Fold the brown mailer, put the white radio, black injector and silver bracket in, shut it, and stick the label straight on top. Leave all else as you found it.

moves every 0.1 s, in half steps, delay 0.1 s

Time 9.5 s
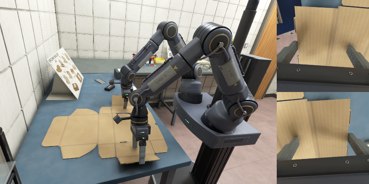C525 R489622470493593535481464591110e542509467 L512622363508593465480536591110e558508384

R506494484529498506500 L497494517469502495500
R505496487522498505500 L497496512478502495500
L499500507490500498500
R502502499490500498500 L500504500510500502500
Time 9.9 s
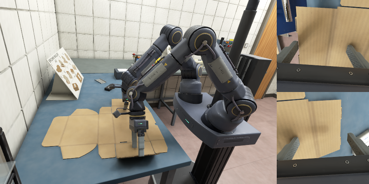C525 R489620468489585552482447583108e545512457 L511620365511585448482553583108e555510394

R502504508471500494500 L503504492529500506500
R500504513458500491500 L505504487542500509500
R499502521455500490500 L507502481545500510500
R498498523455500490500 L506500480545500510500
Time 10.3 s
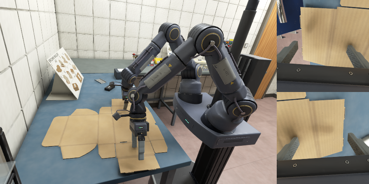C525 R489621470493594533480466592110e541507473 L511621363507594468480533592110e561507378

R496492524454500491500 L507492477545500512500
R497470521459500493500 L505468482540500510500
R499450516466500494500 L505450487533500509500
R502460508480500496500 L504460494520500506500
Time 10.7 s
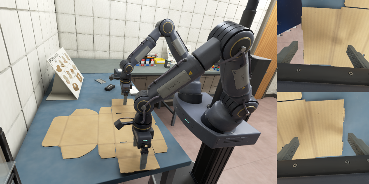C525 R488618474499600502479498598110e541503496 L512617358500600498479502598110e571505361

R502484504492500497500
hold
hold
hold
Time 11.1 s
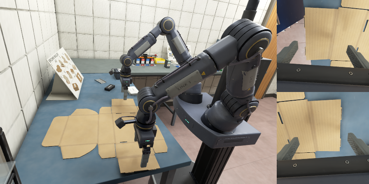C525 R488614475501600496479504598110e542503498 L512614358499600504479496598110e573505359

hold
hold
R503500501 L503500501
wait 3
R472504469 L462504518
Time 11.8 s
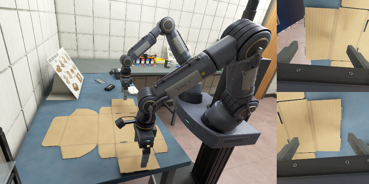C525 R488614475501600496479504598110e542503498 L513614358499600504479496598110e573505359

R442508435 L422508537
R428512419 L403512547
R432510422 L405510543
R435508420 L406508545
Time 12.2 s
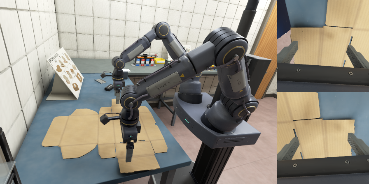C525 R474616460501600496479504598110e533512488 L494617366499600504479496598110e560513364

R437512424 L411510545
R453526447 L438526532
R474540468 L464540517
R491548486 L484550508
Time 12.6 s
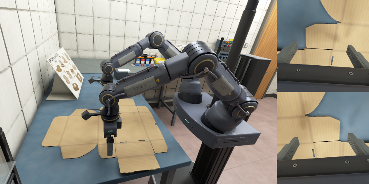C525 R463622448501600496479504598110e525525479 L479622373499600504479496598110e549524370

R499550494 L496550506
R503532492 L501532511
R506512484 L499510516
L499504516
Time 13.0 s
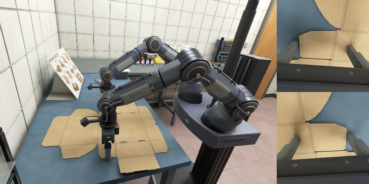C525 R463629446501600497479503598110e524529476 L479629374499600502479497598110e546528371

R505500491 L500500513
R504488494 L499490512
R504476494 L499476512
R506464488 L500464513
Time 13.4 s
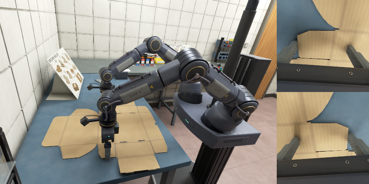C525 R463627445501600497480503598110e524528476 L478627375499600503479497598110e546528372

R508458485 L501458517
R508460480 L500460522
R508466479 L498466523
R507476481 L499476521
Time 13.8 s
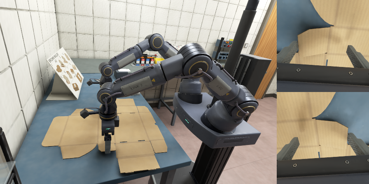C525 R464620443501600498479503598110e526524476 L478619377499600502479498598110e548524373

R505488491496500500480 L501488511504500500480
R498498514493498499500 L506498488507500501500
R494504538492498497473 L510506466510500502473e510510460
R493518541493500499500 L512518461e505516460
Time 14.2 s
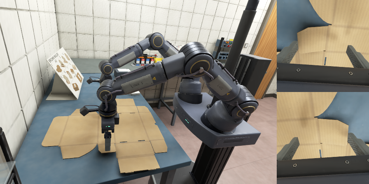C525 R463619446501600494479506598110e526524479 L478619374499600506479494598095e549524370

R498532528496500500465 L509532472504500500480
R501540520497500499500 L505540482503500501500
R498540519497500499500 L506540484503500501500
R499524512 L505524491
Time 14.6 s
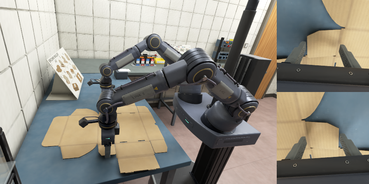C525 R462627451502600492479508597075e523527482 L479627369498600508479491597075e549528365

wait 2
R503498501
L503498501
hold
R503500496 L501498506
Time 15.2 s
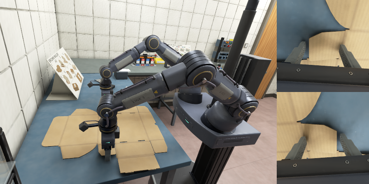C525 R462628451502600492479509597075e523528483 L480628369498600509479491597075e548529365

R505502487 L499500516
R507492481 L497492521
R506474484 L498474519
R508456479 L498456523
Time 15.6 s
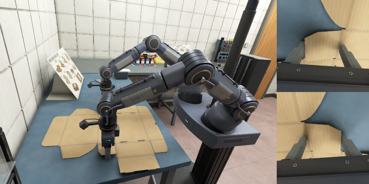C525 R462626449502600492479508597076e523527481 L479626372498600508479492597075e548528366

R510446466 L494448534
R511446459 L492448544
R512454455 L492454548
R512466455 L492464548
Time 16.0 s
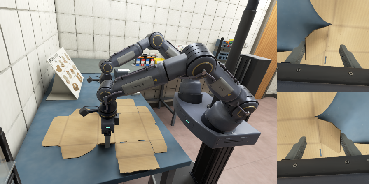C525 R464616442502600492479508597075e527523478 L477616379498600508479492597075e549523371

R513472449 L491472551
R514482451496500500485 L493482550505500502485
R511490459488500499500 L494490543511500504500
R510500464479500497469 L494500538520500504469
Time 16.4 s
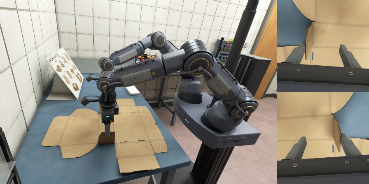C525 R466612432502599488479512597075e528522475 L475612389497599512479488597075e549522374

R510510466472500493500 L495510536527500505500
R510522469470500492461 L494522534532500507460
R510534469468500493500 L495534531533500509474
R508540474469500495487 L496540529530500508486
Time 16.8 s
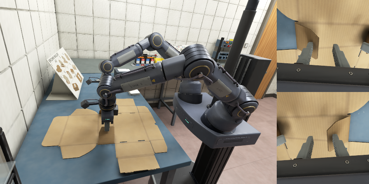C525 R468616424507594467480533592032e524526481 L474616396493594533480466592032e548527367

R508544479473500495500 L498542523527500505500
R505536487480500496500 L499538516520500504500
R505526493 L500526509
R503512496 L502512504
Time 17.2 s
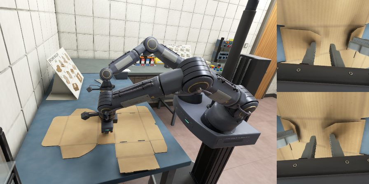C525 R468624421510589454481547587030e521532485 L473624399490588546481453586030e547533362

hold
R502494504506500499500 L504496498493500499500
R501474511519500502500 L505474491480500496500
R498454523530500508500 L508454479470500492500
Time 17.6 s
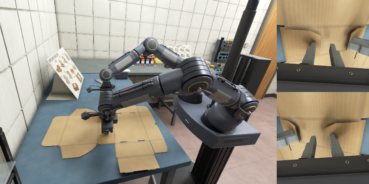C525 R468622422509591460481541589030e521531483 L473622398491591540481459589030e547531364

R496444537536500510500 L512444465465500492500
R493456545535500508500 L514456456463500493500
R492472548535500508500 L512472452465500492500
R490492545531500501496 L508492456473500486496
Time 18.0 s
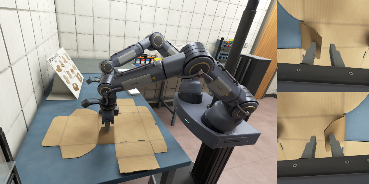C525 R466613431503599484479516596030e527523476 L475613390496599516479484597030e549523373

R488510539525498488500 L503510461483502479500
R486526536521498479492 L502526463489502472492
R487530533519498475500 L503530465492502469500
R493522528515498480500 L505522473492502475500
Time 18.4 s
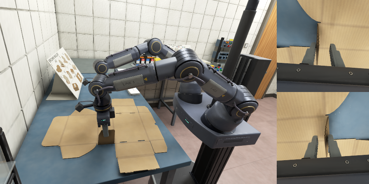C525 R464617437513599499479504598022e524531472 L475617383512599507479496598023e544530376

R500510513508500489500
L505498497499500498500
L504496500
R503498501501500502478 L503500501500500500478
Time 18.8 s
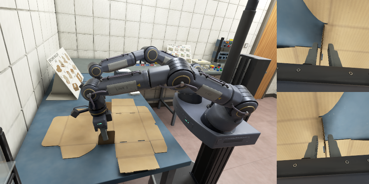C525 R463619440521598504479500598022e520541469 L476618380520598504479500598022e540538378

L501500502
hold
hold
hold
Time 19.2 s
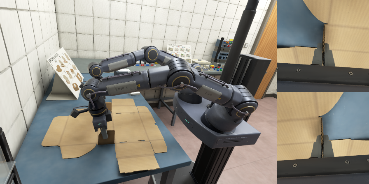C525 R463619440520598505479499598002e521541469 L476619380521598504479500598002e539539378

hold
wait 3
Le497500517
Le494498529
Le494500534
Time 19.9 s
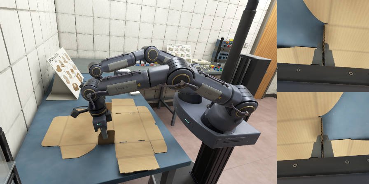C525 R463619440520598505479500598002e521541469 L476619380520598504479500598002e539538381

Le494504534
Le494506534
Le493508532
Le495508531
